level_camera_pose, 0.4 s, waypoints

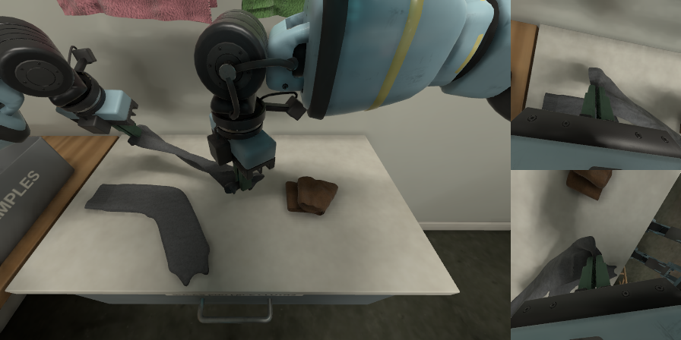R -22 278 222, 0 100 -1, 54 -1 -84, 4. L -286 275 370, 3 89 46, 100 0 -6, 5. Base. Head 0 48. Camera 1222, 0 74 67, 100 0 0
R495570306500600499554499416004 L428569342503589546600500494005 B500500500 E500500

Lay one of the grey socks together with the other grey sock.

R495570306500600499554499416001 L428569342503589546600500494007 B499519501
